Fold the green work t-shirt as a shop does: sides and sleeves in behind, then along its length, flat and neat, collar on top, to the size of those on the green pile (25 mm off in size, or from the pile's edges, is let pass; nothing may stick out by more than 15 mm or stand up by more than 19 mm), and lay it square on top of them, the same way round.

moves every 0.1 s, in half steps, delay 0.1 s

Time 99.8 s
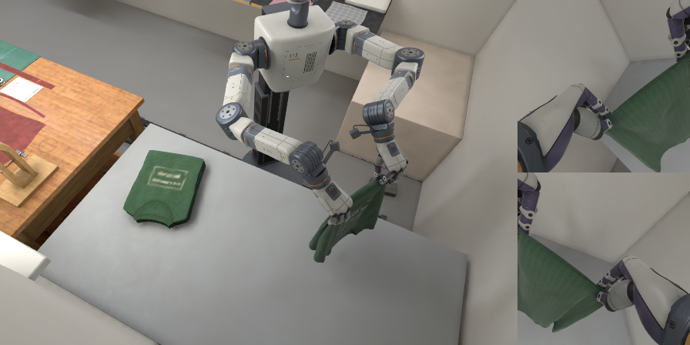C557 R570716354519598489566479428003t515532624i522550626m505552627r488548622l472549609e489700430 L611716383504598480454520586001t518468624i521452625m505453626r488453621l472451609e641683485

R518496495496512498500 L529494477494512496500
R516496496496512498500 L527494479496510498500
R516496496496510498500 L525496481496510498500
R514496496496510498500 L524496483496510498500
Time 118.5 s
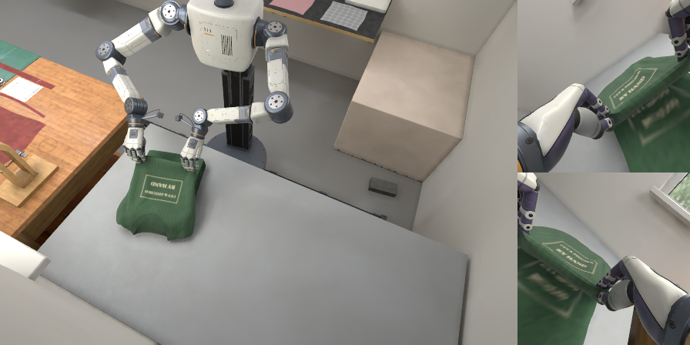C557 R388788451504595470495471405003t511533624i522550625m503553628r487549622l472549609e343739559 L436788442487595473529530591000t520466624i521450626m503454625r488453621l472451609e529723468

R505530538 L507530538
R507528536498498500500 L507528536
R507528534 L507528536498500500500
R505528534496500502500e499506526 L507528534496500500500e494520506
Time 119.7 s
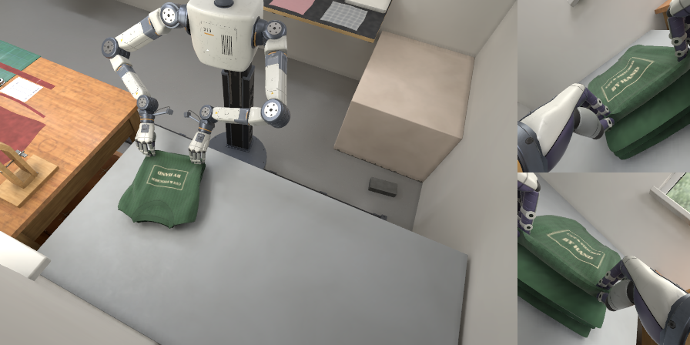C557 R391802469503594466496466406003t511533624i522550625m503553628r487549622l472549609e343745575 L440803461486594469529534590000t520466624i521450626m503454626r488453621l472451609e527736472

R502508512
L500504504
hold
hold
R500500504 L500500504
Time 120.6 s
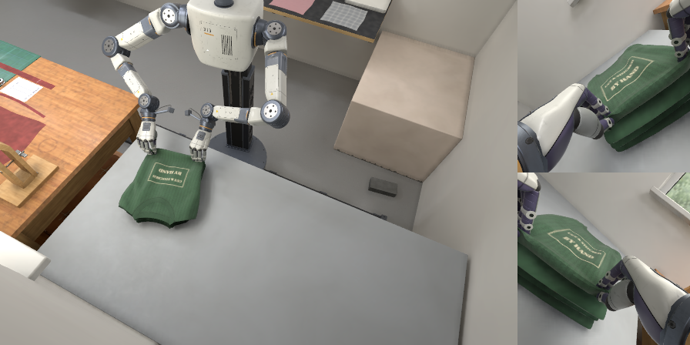C557 R391803472503594466496466406003t511533624i522550625m503553628r487549622l472549609e343744577 L440803464486594469529534590000t520466624i521450626m503454626r488453621l472451609e527737472

R502500512 L502502512
R502500510 L500502510
R500500508 L500502508
hold
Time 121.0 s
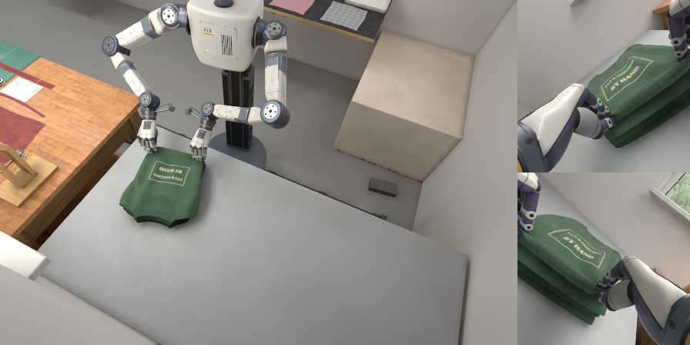C557 R392803474503594466496466406003t511533624i522550625m503553628r487549622l472549609e343744578 L440803466486594469529534590000t520466624i521450626m503454626r488453621l472451609e527738473

hold
hold
Rt508540481i497479490m502485492r500500499l500502500 L502500502502498502500t500465483i497522489m502508494r499498501l499498500
R500500502502500500500t506521492i498495497m501498496r500508500l498509501 L502500504504498502500t498482493i499503498m501495499r499491501l499493501e500494498
R502498504504500500500t504499499i499513500m501515500r499518500l499519501 L502498504504500500500t496502499i500487500m500482500r499479502l499480501
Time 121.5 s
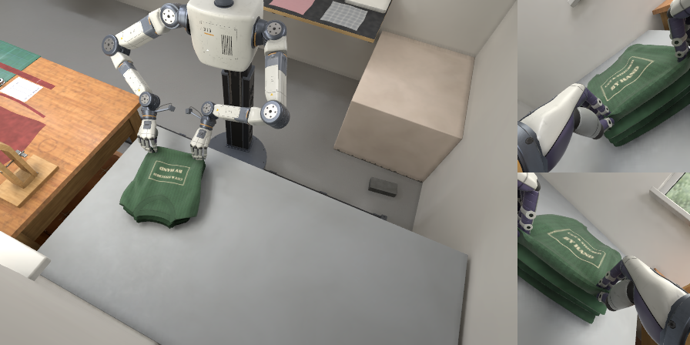C557 R392803475503594466496467406004t511533624i521550625m501553627r487551622l472551609e342744578 L441803466486594470528533590001t520466624i521449626m503451625r487450622l472449610e527738473

R500498504506500500500t504490500i500520500m501515499r500520500l500521500 L500496502506500498500t495511501i500481500m501483500r500484500l500479500
R500498502506500500500t504487500i500520498m502515498r501515499l501514499 L500498502506500498500t495515502i500482499m502485499r501491499l501485499
R500498502506500498500i500514498m501508498l501507499 L500498502506500500500i500488499m501489500r501493499
R502498504506500498500t500496500i500504499m501503499 L500496504506500500500t499504500i500496499m500494500l501497499
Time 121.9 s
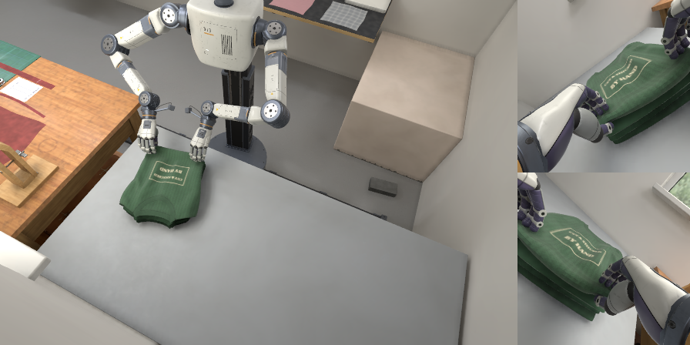C557 R392802476504595470495470405033t516523624i521571625m504570625r488571621l472571609e342743577 L441803467487595473528529591032t515477625i521429625m504432625r488434622l472428610e527736472

R502496504506500500500i500499500 L500496504506500500500t500499500i500501500
R502496504506500500500t499501500i500498501 L500496504506500500500
L502498502506500500500m500501500
R500500502504500500500 L500498500504500500500
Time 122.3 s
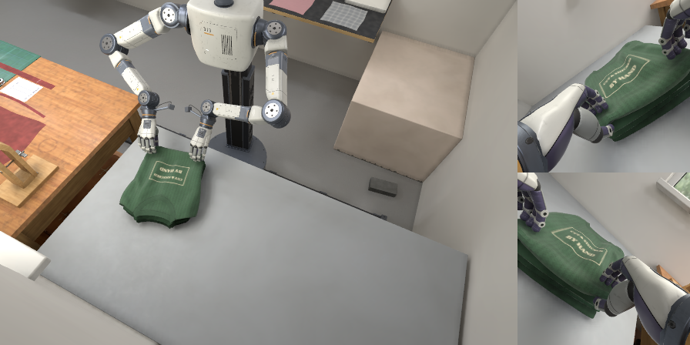C557 R392802476504596474495474404033t515523624i521571625m504571625r488571621l472572609e341742577 L441802468487597478528525592032t515477625i521430625m504429625r488429622l473427609e528736472

R500498502504500500500 L500496500504500500500
R498490500506500498500 L500490500506500500500
R496482498508500498500 L502482498508500498500
R496474496510500498500 L502474496510500498500
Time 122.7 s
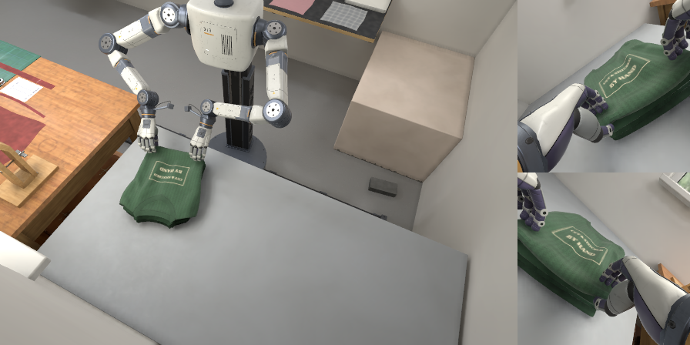C557 R392800477505597478495478403032t515523624i521570625m504571625r488571621l472572609e341740576 L441800468487597481528521593032t515476625i521430625m504430625r488429622l473427609e529734471

R496470496512500498500 L504470494510500498500
R496466494512500498500 L504466494512500498500e512470490
R496464494514500498500 L504466494514500498500e510468490
R496464494514498498500 L502464494514500498500e512466490
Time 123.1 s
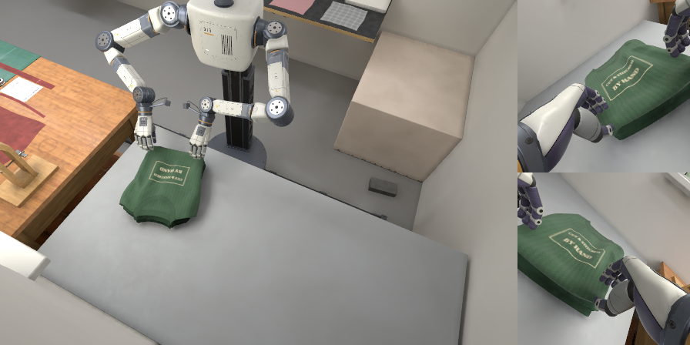C557 R391794476507599486494487401032t515523624i521570625m504571625r488571621l472572609e339735572 L442794467489599490529513595032t515476625i521430625m504430625r488429622l473427609e531729470

R494464494514498498500 L504464492514500498500
R494466494514500498500 L504464492514500498500
R496466496512500498500 L504468494512500498500
R498472496510500500500 L502472494510500498500
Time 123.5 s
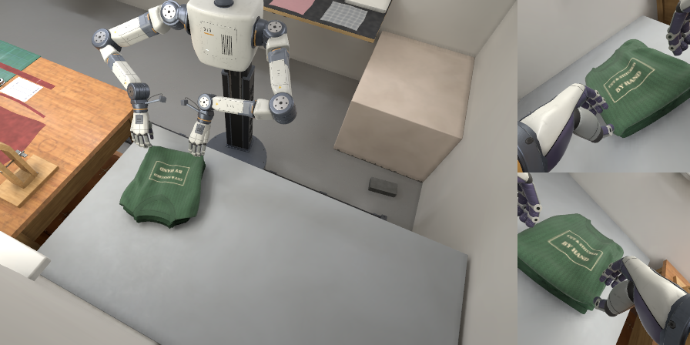C557 R390787475508600496495496400032t515523624i521570625m504571625r488571621l472572609e338731569 L443786466490600499529504596032t515476625i521430625m504430625r488429622l473427609e534723468

R496478496508500500500 L502478496508500500500
R498488498 L500486498506500500500
hold
hold
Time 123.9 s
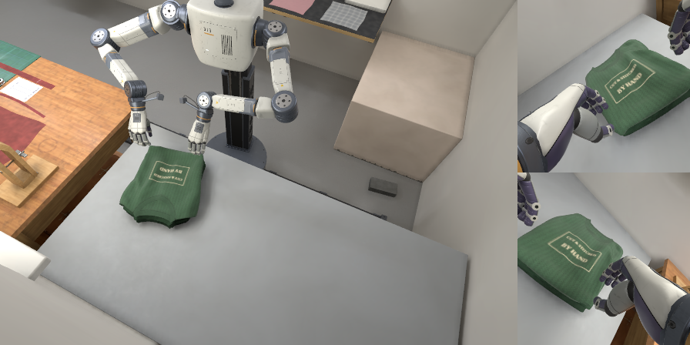C557 R390784475509600499495500400032t515523624i521570625m504571625r488571621l472572609e338730568 L443783466491600503529499596032t515476625i521430625m504430625r488429622l473427609e535721468

hold
R486498488500498498500t500487500i500513500m500513500r500513500l500514500 L512500488500502502500t500512500i500489500m500488500r500489500l500489500
R471498477500498496500t500486500i500514500m500514500r500514500l501512500 L523500475500504504500t500514500i500486500m500486500r500487500l500487500
R459498467500496494500 L535500465502504506500m500488500r500488500
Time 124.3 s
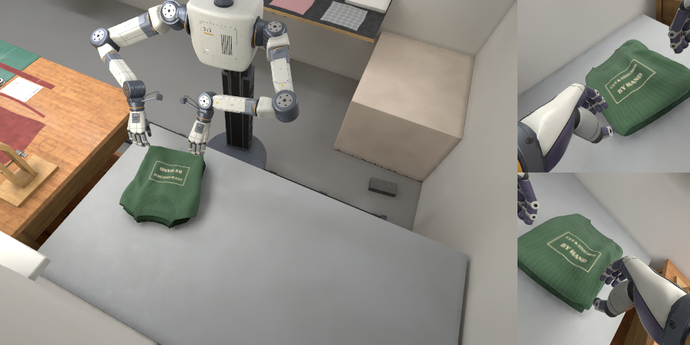C557 R387783473510600499496500400051t515514624i521580625m504580625r488581622l472583610e337730568 L445783463490599504530500595049t515485625i521421625m504421625r488421622l472418609e538721468

R457500465500494494500t500495500m500504500r500504500l500504500 L537500463502506506500l500495500e554486508
R451500459498494492500 L539500459502506506500
R449500455498494492500l500502500 L541502457502506508500
R445504452498494492500 L543506453504506508500
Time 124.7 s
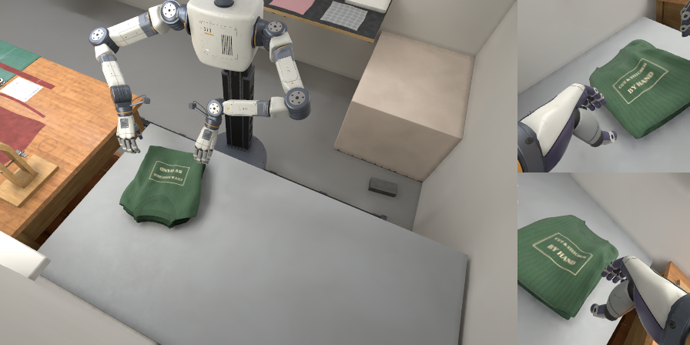C557 R377783465515599499500499400060t515509624i521584625m504584625r488585621l472587610e337729566 L452783455485599506534500594059t515490625i521416625m504416625r488415622l472413609e550719471

R442506448498492492500e505498474 L545508449504508508500
R440510442498492490500 L544510447504508510500
R440512440498492490500 L542514445504508510500
R442516440496492490500 L541518447504508510500
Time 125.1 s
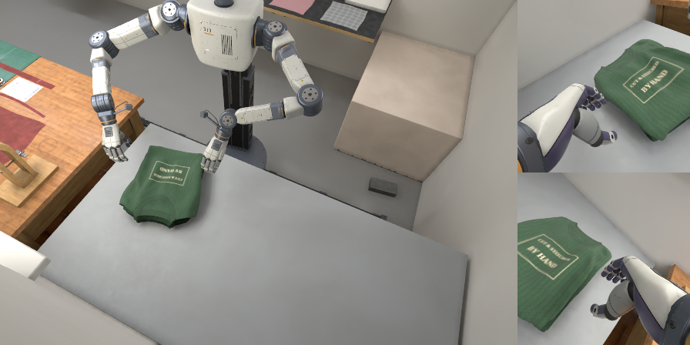C557 R366785454522598499506498400060t515509624i521584625m504584625r488585622l473587609e340730559 L461785445480597510539499592059t515490625i521416625m504416625r488415622l472413609e561718475

R442518440496492492500 L539520447502508510500e530490513
R442520440498492492500 L539524447502506510500e520494509
R446520438498494492500 L535524447504506510500
R448522439498494494500 L531528451504508508500
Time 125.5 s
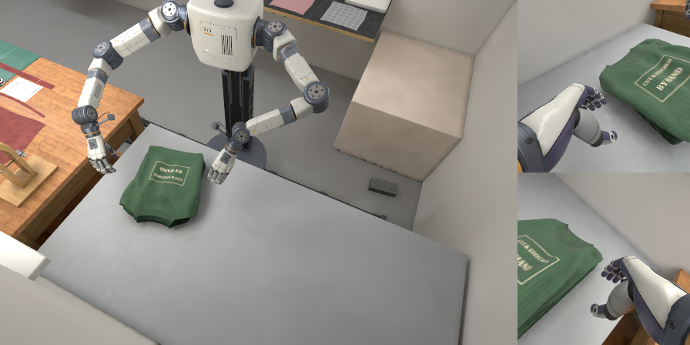C557 R354789441529596499511495401060t515509624i521584625m504584625r488585622l473587609e346734546 L468790434474596514544499590059t515490625i521416625m504416625r488415622l472413609e566717477

R454526445498494494500 L527526455502508508500
R463520457498494496500 L521522463502504506500
R471518467498496496500 L515516474502502504500
R477512475 L511514480500504504500
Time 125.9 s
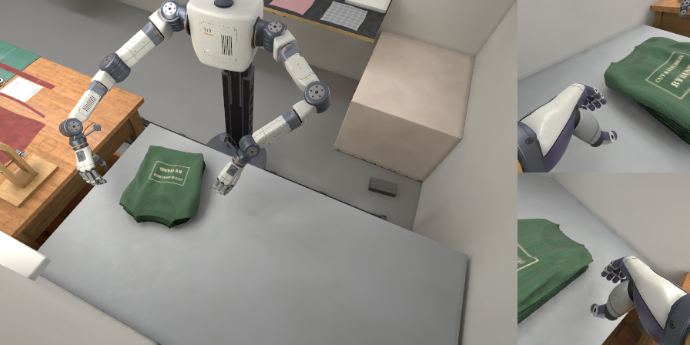C557 R347793431533594498515493401060t515509624i521584625m504584625r488585622l473587609e359734528 L473795426470594517548499588059t515490625i521416625m504416625r488415622l472413609e565717477

R488510486500500500500 L509512482
Re539472453
hold
R500500500500500500500
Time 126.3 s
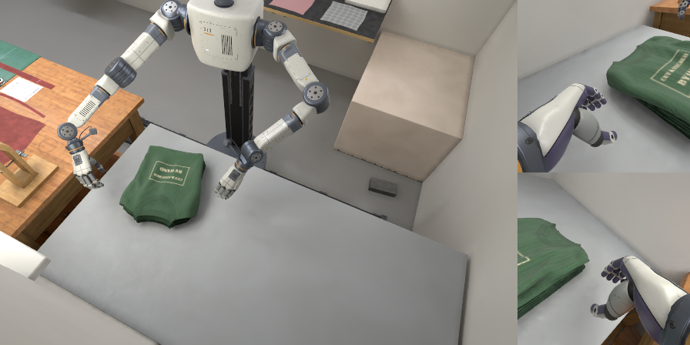C557 R346794430534594498515493401060t515509624i521584625m504584625r488585622l473587609e367728517 L474796424469594517549500587059t515490625i521416625m504416625r488415622l472413609e565717476

hold
hold
hold
R498498500e488508510 Le502498500
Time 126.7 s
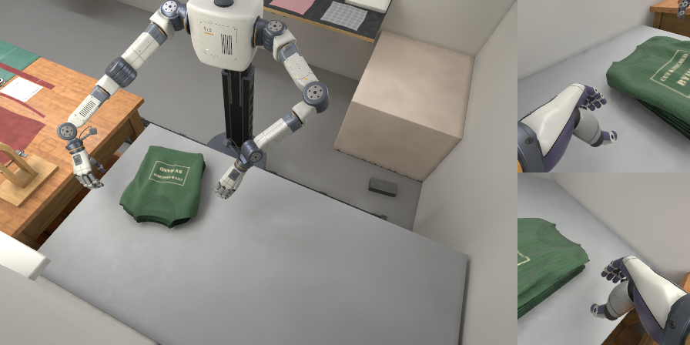C557 R345794430534594498515493401060t515509624i521584625m504584625r488585622l473587609e367728517 L474796424470594517549500587059t515490625i521416625m504416625r488415622l472413609e565717476

R498498500e479518519 L502498500e502500500
Re475524525 Le504504500
R500500500e475524523 Le506510502
R500498500e475526523 Le506514502
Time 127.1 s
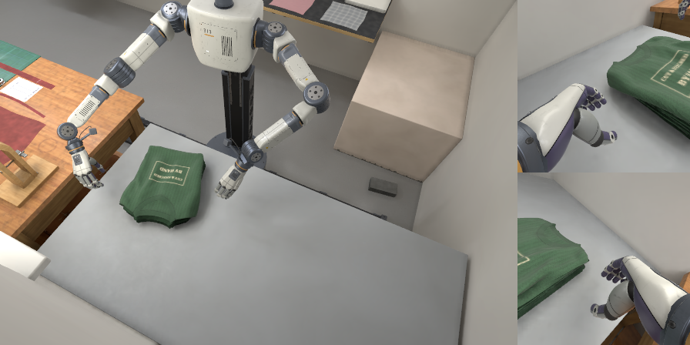C557 R345794430533594498515493401060t515509624i521584625m504584625r488585622l473587609e363732522 L474796424470594517549500587059t515490625i521416625m504416625r488415622l472413609e565718476

Re477528521 Le508516502
Re479528519 Le508518502
Re478528517 Le508520502
Re480528515 Le508520502
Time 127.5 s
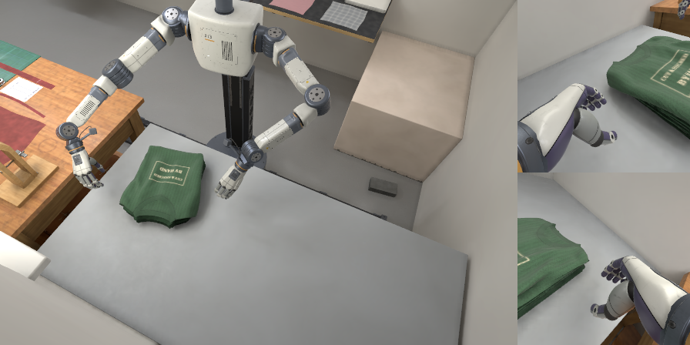C557 R345794430533594499515493401060t515509624i521584625m504584625r488585622l473587609e358738526 L474796424470594517549500587059t515490625i521416625m504416625r488415622l472413609e567721477

Re482528513 Le508522502
Re484528510 Le508524504
Re486528508 Le508524504
Re488526506 Le506522504
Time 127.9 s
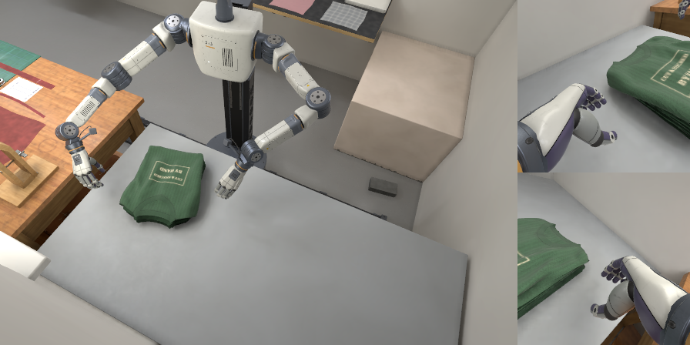C557 R345794430533594499515493401060t515509624i521584625m504584625r488585622l473587609e355744528 L474796424469594517549500587059t515490625i521416625m504416625r488415622l472413609e569726478

Re490524506 Le506522502
R500500500e490522504 Le506522502
Re492524504 Le506522502
Re492524502 Le504524502
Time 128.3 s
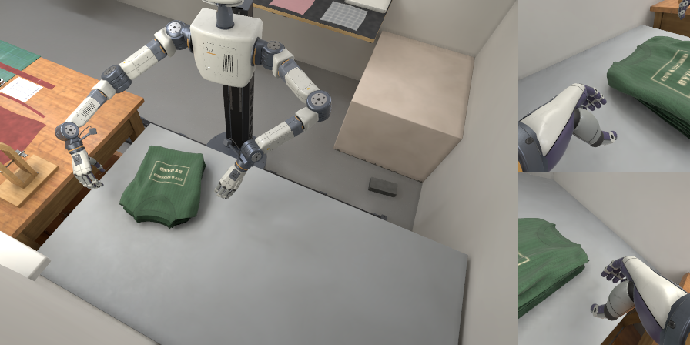C557 R345794430533594499515493401060t515509624i521584625m504584625r488585622l473587609e353749529 L474796424470594517549500587059t515490625i521416625m504416625r488415622l472413609e570730478

Re492522502 Le504524502
Re494518502 L500502500e502518502
R500502500 Le500512500
hold
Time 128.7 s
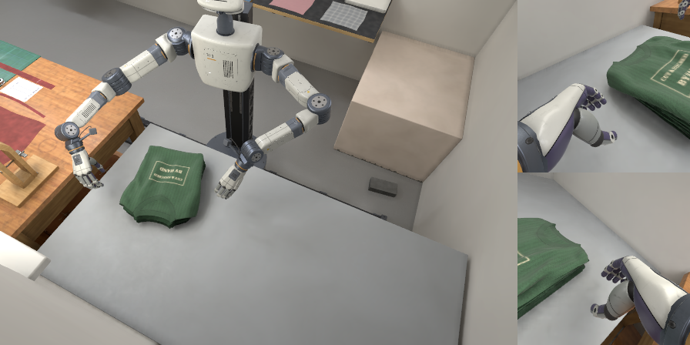C557 R345794430534594498515493401060t515509624i521584625m504584625r488585622l473587609e352753530 L474796424470594517549500587059t515490625i521416625m504416625r488415622l472413609e571734479

hold
L500502500
hold
hold
R506502498496496500500t500498500i500502500m500502500r500502500l500502500 L492502496496504502500t500502500i500498500m500498500r500498500l500499500
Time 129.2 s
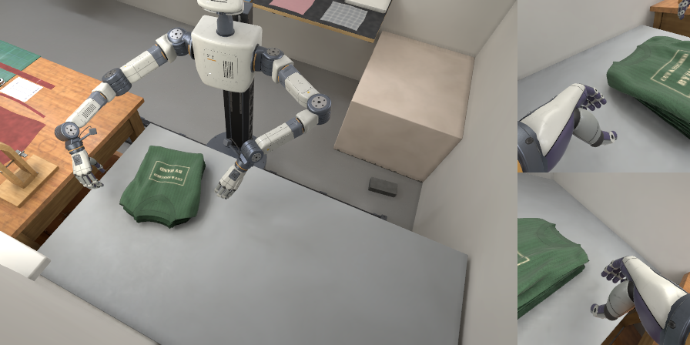C557 R345794430534594498515493401060t515509624i521584625m504584625r488585622l473587609e352753530 L474796424470594517549500587059t515490625i521416625m504416625r488415622l472413609e571734479

R514502496490494502500 L486504490488508504500
R518504491486492502500 L480506487484512506500t500502500m500498500l500499500
R520504491482490503500 L478506485480514509500
R524504491480488503500 L473506483478516509500
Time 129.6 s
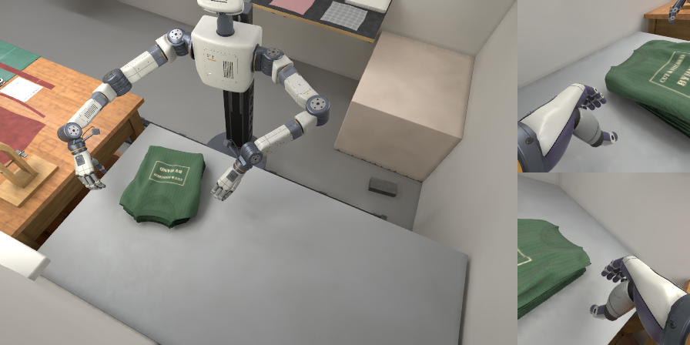C557 R348794428532594492521484403063t515508624i521586625m504586625r488587622l473589609e351756531 L470797421467594510555511583063t515492625i521414625m504414625r488413622l472411609e569737478

R526506491480488503500 L471508481476518509500
R526506489478486503500 L469508479476518511500
R528506487476486501500 L469510479474520511500
R528506487476486503500 L467510477474520511500
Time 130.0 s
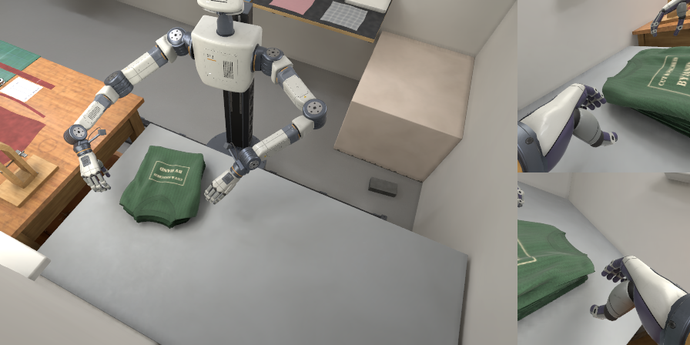C557 R354795425532593480530470409064t515507624i521586625m504586625r488587621l473589609e352761533 L464799417461592499564528571063t515492625i521414625m504414625r488413622l472411609e566741476

R530508487476486503500 L467510477472520511500
R530508487476486503500 L467510477472520511500
R530506487476486503500 L469510477472520511500
R528506487478486503500 L471510479474518511500
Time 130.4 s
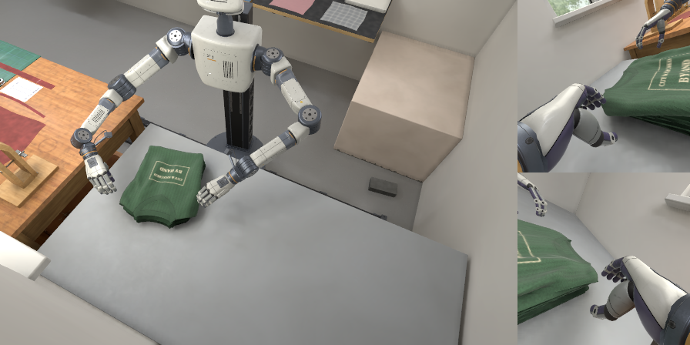C557 R360796422532589468540456419064t515507624i521586625m504586625r488587622l473589609e354766534 L457800412453588488571545554063t515492625i521414625m504414625r488413622l472411609e562751475

R526506487480486503500 L473510479474518509500
R524506489480488501500 L473510481476516509500
R522506491482488503500 L475510483478516509500
R518506493484490502500 L480508485482514507500
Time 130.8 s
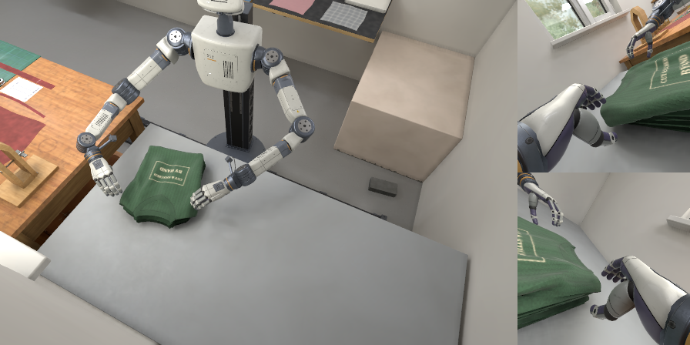C557 R365797420534584459547447430064t515507624i521586625m504586625r488587622l473589609e357770532 L451802408446582481573557538063t515492625i521414625m504414625r488413622l472411609e556769478

R516504494486492500500 L484506486484510504500
R510502496492496500500 L490504492490506504500
L496500498496502502500
hold
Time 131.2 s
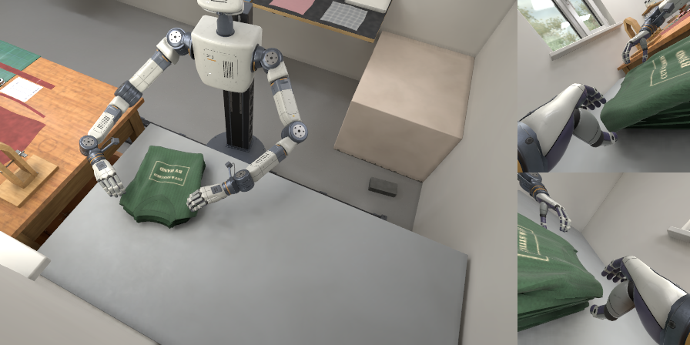C557 R367798418535582455550443435064t515507624i521586625m504586625r488587622l473589609e359772531 L449803406442579478573562530063t515492625i521414625m504414625r488413622l472411609e551775480

L500498500
hold
R500504498 L498502498
R502506496 L496506498
R504510496 L494510498
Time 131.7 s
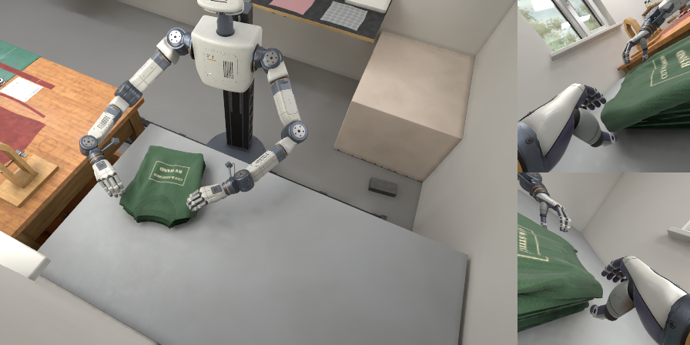C557 R367798418535582455550443435064t515507624i521586625m504586625r488587621l473589609e359772531 L448803405443579477573562530063t515492625i521414625m504414625r488413622l472411609e551775480

R502510494 L494510498
R502512494 L494510498
R502510494 L494510496
R504510496 L494510498
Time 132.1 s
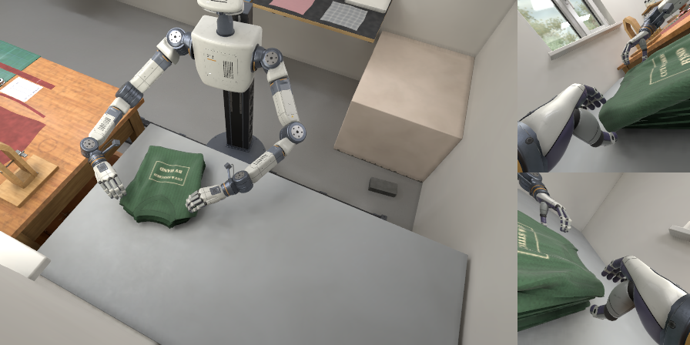C557 R368800417535582455550443435064t515507624i521586625m504586625r488587622l473589609e361772529 L447805405443579477573562530063t515492625i521414625m504414625r488413622l472411609e549776480

R504510494 L494508498
R504510494 L496510498
R502510494 L496510496
R502510494 L494510496
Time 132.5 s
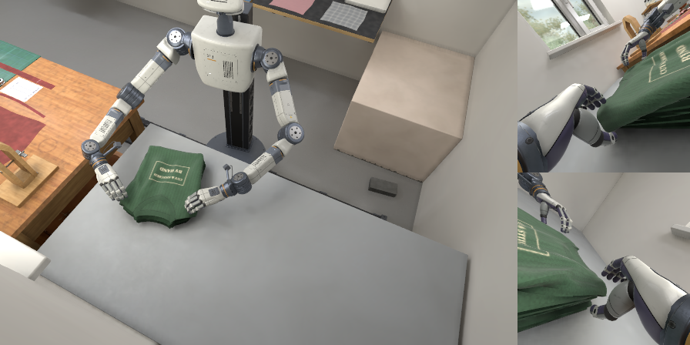C557 R368802416535582455550443435064t515507624i521586625m504586625r488587622l473589609e362772528 L446807405443579477573562530063t515492625i521414625m504414625r488413622l472411609e547778480

R504510494 L492508498
R504510494 L494510498
R502510494 L496510496
R504510494 L494508496
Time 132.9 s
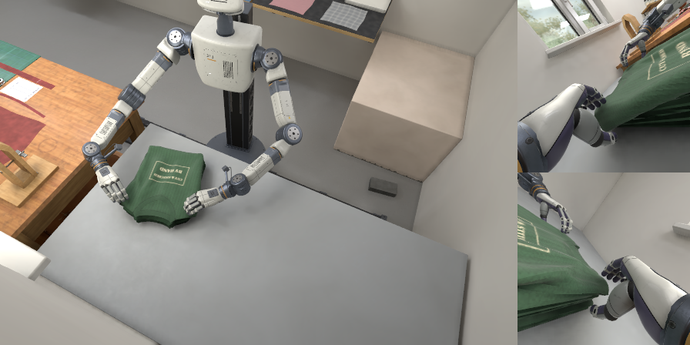C557 R369804415535582455550443435064t515507624i521586625m504586625r488587621l473589609e364772526 L445809404443579478573562530063t515492625i521414625m504414625r488413622l472411609e545779480

R504512496 L494508496
R504512496 L494510498498500498500
R502510496 L494510498
R504506496
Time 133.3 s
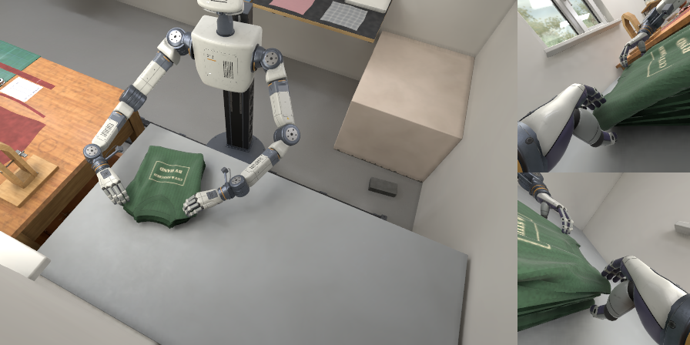C557 R370807414535582455550443435064t515507624i521586625m504586625r488587621l473589609e366772524 L443810403443579477573561529063t515492625i521414625m504414625r488413622l472411609e543780480

R502504498 L498504498
hold
hold
hold
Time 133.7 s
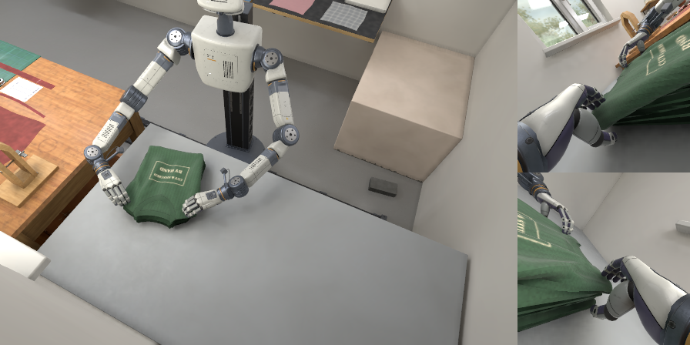C557 R370807413535582455550443435063t515508624i521586625m504586625r488587622l473589609e366772524 L443811403443579477573561529063t515492625i521414625m504414625r488413622l472412609e542780480

Rt500503500i500499500m500499500r500499500l500501500 Li500502500m500501500r500501500l500501500
Rt500506500i500495500m500495500r500495500l500497500 Lt500496500i500505500m500505500r500504500l500505500
Rl500497500 Li500506500
Rt500505500i500495500m500495500r500495500l500498500 Li500506500m500505500r500505500l500504500
Rt500504500i500495500m500495500r500495500l499501499 Lt500497500i500505500m500505500r500505500l500504500
Rt500504500i500495500m500495500r500495500l499503498 Lt500496500i500505500m500505500r500505500l500505500
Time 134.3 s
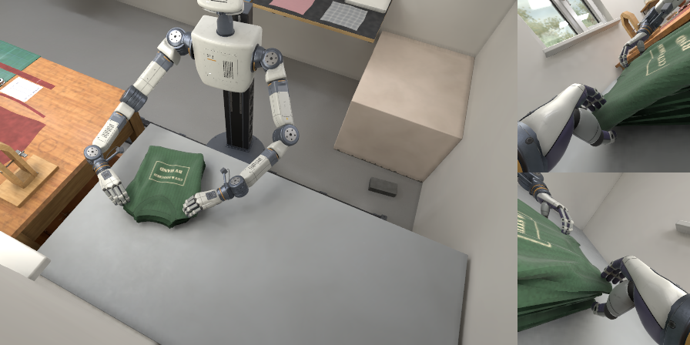C557 R370807413535582455550443435051t515514624i521580625m504580625r488581622l474582611e366772524 L443811403443579477573561529055t515488625i521418625m504419625r488419622l472418609e542780480

Rt500504500i500495500m500495500r500495500l499507498 Li500505500m500505500r500505500
Rt500504500i500495500m500495500r500495500l499508498 Lt500496500i500505500m500505500r500505500l500504500
Rt500504500i500495500m500495500r500495500 Lt500496500i500505500m500505500r500505500l500505500
Ri500495500m500495500r500495500 Lt500496500i500505500m500506500r500506500
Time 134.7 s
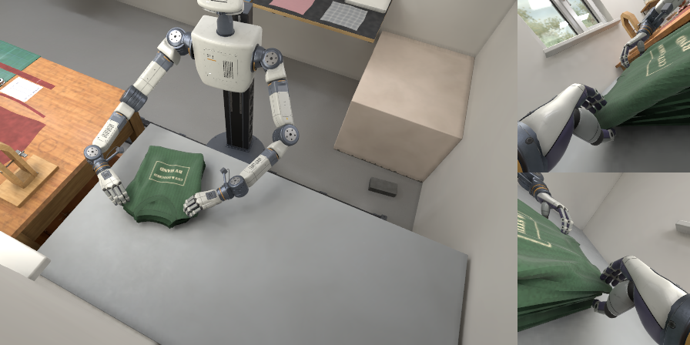C557 R370807413535582455550443435040t515519624i521573625m504573625r488574622l473589609e366772524 L443811403443579477573562529048t515484625i521421625m504422626r488425622l472424609e542780480

Rt500503500i500495500m500495500r500495500 Lt500495500i499500500r500506500l500505500
Rt500503500i500495500m500495500r500495500 Lt500495500m500507499r500506500l500505500
Rt500503500i500495500m500495500r500495500 Lt500495500m500507499r500506500l500505500
Rt500503500i500495500m500495500r500495500 Lt500495500i501500500m500502499r500506499l500505500
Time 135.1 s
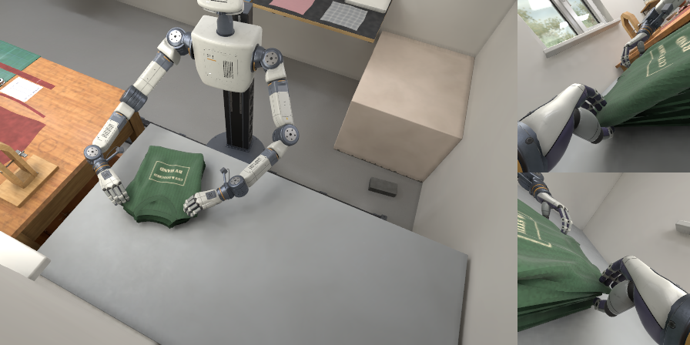C557 R370807413535582455550443435030t515522624i521568625m504567625r488568622l472590609e366772524 L443810403443579477573562529041t515478625i520420626m504424626r488432622l472430609e542780480

Rt500503500i500495500m500495500r500495500 Lt500495500r500506499l500505500
Rt500503500i500495500m500495500r500495500 Lt500495500r500506499l500506500
Rt500498500i500494500m500495500r500495500 Lt500495500r500505500l500506500
Ri500494500m500495500r500495500 Lt500495500m500501500r500505500l501506500
